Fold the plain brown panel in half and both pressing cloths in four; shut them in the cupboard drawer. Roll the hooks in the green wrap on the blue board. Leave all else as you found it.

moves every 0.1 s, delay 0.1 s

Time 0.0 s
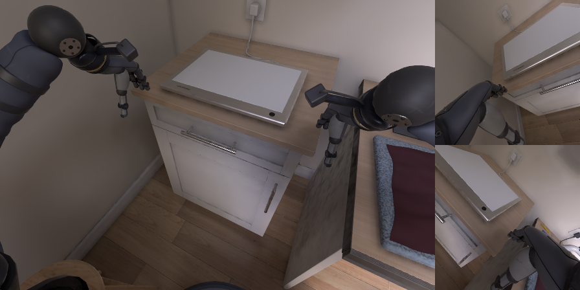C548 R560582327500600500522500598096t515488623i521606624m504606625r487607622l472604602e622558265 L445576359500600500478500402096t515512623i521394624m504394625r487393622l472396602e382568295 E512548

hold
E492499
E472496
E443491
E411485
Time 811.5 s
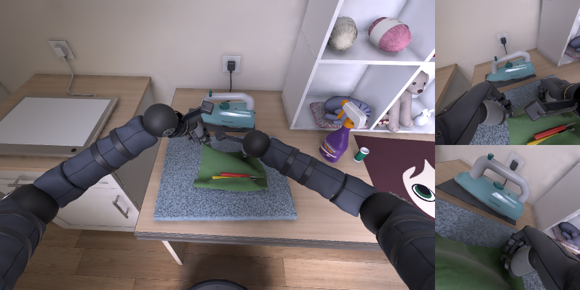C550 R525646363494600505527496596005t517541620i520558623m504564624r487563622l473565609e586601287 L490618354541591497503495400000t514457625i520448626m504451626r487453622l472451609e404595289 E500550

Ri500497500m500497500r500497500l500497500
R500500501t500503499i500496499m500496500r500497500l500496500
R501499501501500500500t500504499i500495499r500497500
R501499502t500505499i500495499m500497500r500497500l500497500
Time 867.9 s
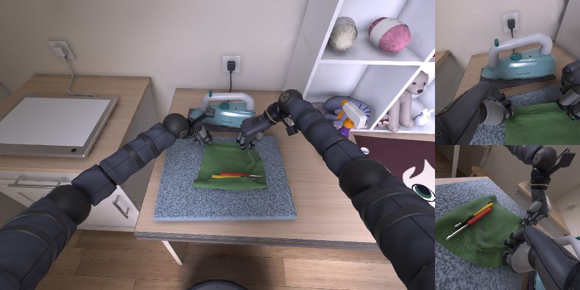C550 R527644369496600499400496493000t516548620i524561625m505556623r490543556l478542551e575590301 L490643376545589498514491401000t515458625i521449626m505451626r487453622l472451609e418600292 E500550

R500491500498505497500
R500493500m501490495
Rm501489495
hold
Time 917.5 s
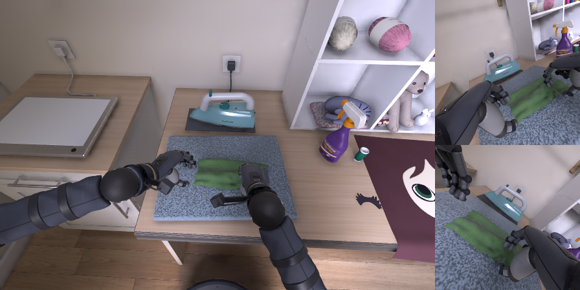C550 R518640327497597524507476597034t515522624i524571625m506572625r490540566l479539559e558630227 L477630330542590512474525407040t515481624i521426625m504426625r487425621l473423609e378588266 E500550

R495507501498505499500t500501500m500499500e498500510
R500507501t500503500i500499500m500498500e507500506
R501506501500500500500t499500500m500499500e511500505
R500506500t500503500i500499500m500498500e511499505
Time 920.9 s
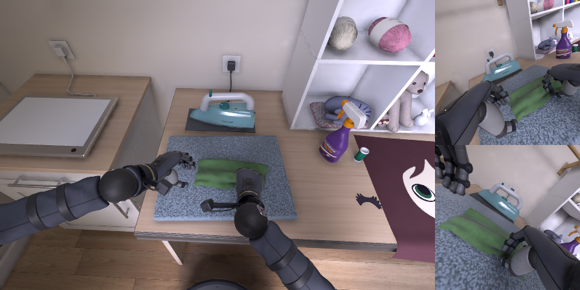C550 R517645329501594534514466593011t515536623i524562625m506562625r490541562l479540556e569629234 L476630330542590511474524407040t515481624i521426625m504426625r487425621l473423609e377587265 E500550

R500501496494500501500t500490501i500504500m500503500r500500502l500499502
R500501497495500500500t500489501m500503500r500500502e502499508
R500501498495500500500t500487501i500504500m500504500r500500502l500500501e505499511
R500501498494500500500t500488501r500500502
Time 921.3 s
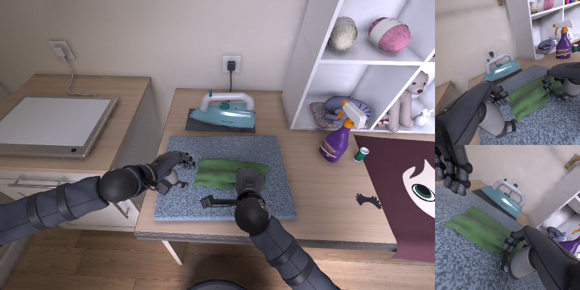C550 R517645328500597526514474596022t515529623i524566625m506566625r490540564l479539559e568629236 L476630330542590511474524407040t515481624i521426625m504426625r487425621l473423609e377587265 E500550

R500501497494500501500t499487501i500504500m500504500r500500502
R499501497495500501500e501499506
R500501497495500501500t499489501i500503501m500503501
R500501497494500500500i500502500e502499508
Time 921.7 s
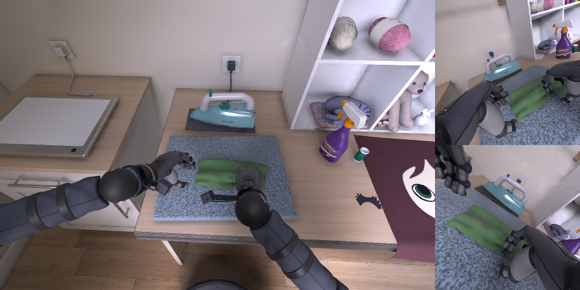C550 R516645326499598518514482597035t515520624i524571625m506571625r490540566l478539559e568629240 L476630330542590511474524407040t515481624i521426625m504426625r487425621l473423609e377587265 E500550

R500501498495500500500
R500501499497500500500t500497500
Rt500499500
Rt500501500
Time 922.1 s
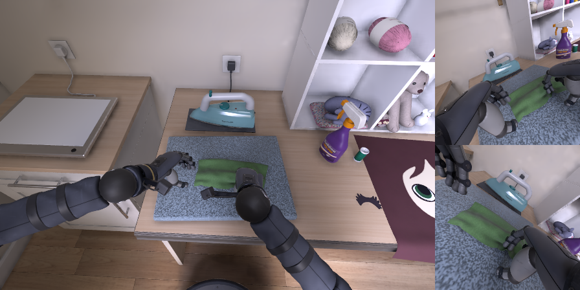C550 R516645325498599512514488598042t515515625i524572625m506572626r490540566l478539559e568628242 L476630330542590511474524407040t515481624i521426625m504426625r487425621l473423609e377587265 E500550

Rt500502500
Rt500503500
Rt500504500
R500500501502500500500t500505500i500498500m500497499
R500499502504500499500t501509499i500496500m500495499r500500498l501500498
R501498502505500498500t501507499
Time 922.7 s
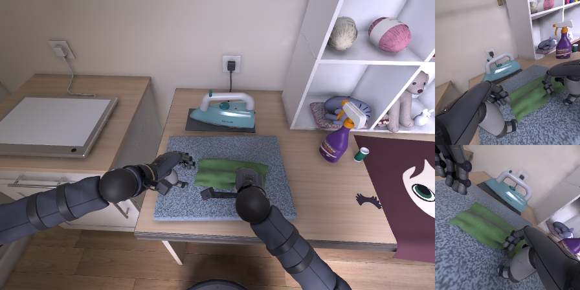C550 R516645326499599514514486598036t515519625i524571625m506571625r490540566l478539559e568628242 L476630330542590511474524407040t515481624i521426625m504426625r487425621l473423609e377587265 E500550

R501498502505500498500t500502500i499500500m500501500r500500499l500500499
R500499502504500498500t499497500i500504500m500505500r500500501l500500501
R499500502501500499500t499496500r500500502
R500501503499500499500t500497500l500500501
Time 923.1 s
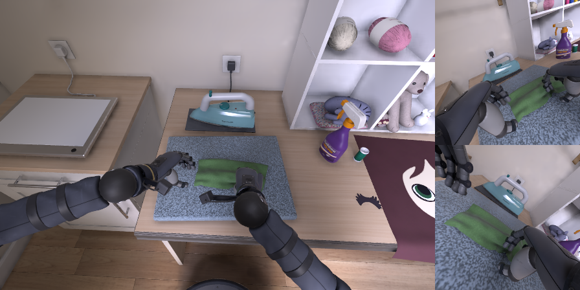C550 R516645327502598520514480597033t515523624i523571625m506571625r490540565l479539559e569628241 L476630330542590511474524407040t515481624i521426625m504426625r487425621l473423609e377587265 E500550

R500501503498501499500i500501500
R500501502496501500500
R499501501495500500500e500499512
R500502501494500499500e504497516
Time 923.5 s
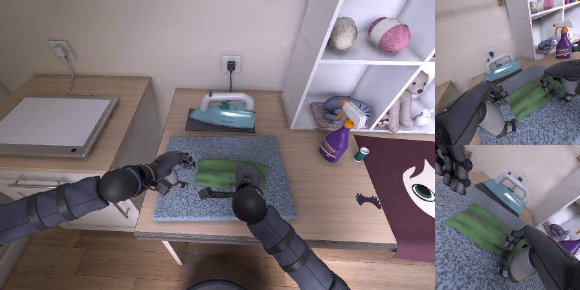C550 R516645328502599515515484598037t515520624i524573625m506573625r490540566l478539559e567628243 L476630330542590511474524407040t515481624i521426625m504426625r487425621l473423609e377587265 E500550

R500502501494500499500
R500502501493500499500e502497514
R500502500493500499500e503496516
R501502501495500499500m500501501
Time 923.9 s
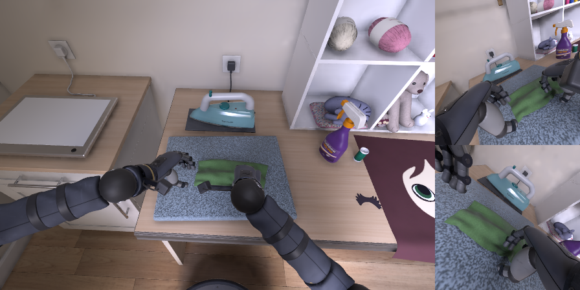C550 R516646328504600506514493599036t515521624i523573625m506572624r490540566l478539559e568627249 L476630330542590511474524407040t515481624i521426625m504426625r487425621l473423609e377587265 E500550

Ri500501500
hold
hold
Rt500502500i500499500m500499500
R500501501t500507499i500497500m500497499r500500498l501500499
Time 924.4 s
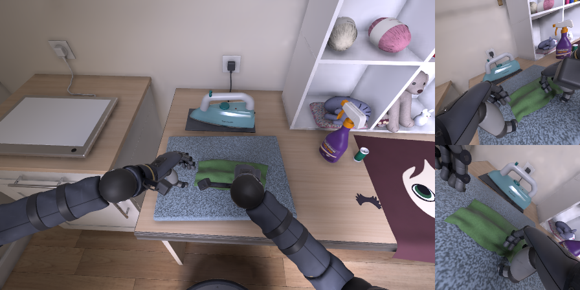C550 R516646328504600503514496599037t515520624i523573625m506573625r490540566l478539559e569627252 L476630330542590511474524407040t515481624i521426625m504426625r487425621l473423609e377587265 E500550

R500501502t500511498i500495499m500495498r500500497l501500497
Rm500495499r500500497
R500500502t501509498i500495499m500495499r500500497l501500497
Rt500504500i500497500m500497500r500500497l501500498
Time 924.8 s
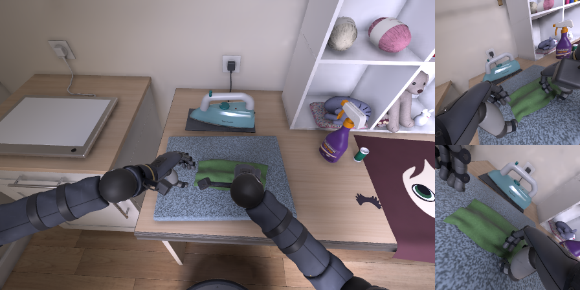C550 R516646328504600503514496599022t515530622i523568624m506567624r490540563l479539557e568626252 L476630330542590511474524407040t515481624i521426625m504426625r487425621l473423609e377587265 E500550

R500499502501500500500t499495502i500501501m500501501r500500503l500500503
R501500502t499495502m500501501
R501500502t500502500i500498500m500498500r500501502l500500502
Rt501506499m500497500r500500497l500500497
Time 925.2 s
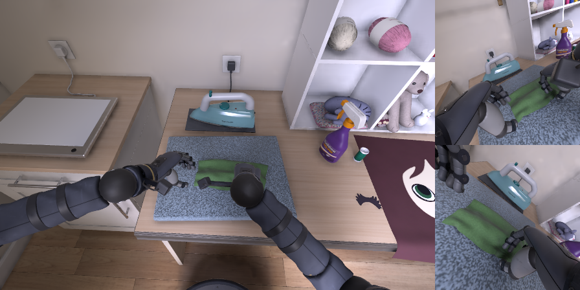C550 R517646329504600504514495599022t515529624i523567625m506566624r490540565l479539558e569626252 L476630330542590511474524407040t515481624i521426625m504426625r487425621l473423609e377587265 E500550

R500500502t501510497i499495499m500495499r500500497l501500497
R500500502t501510497i499495499m500495499r500500497
R500500501501500500500m500496499r500500497l501501498
R500500501i500497499m500497499l500500498
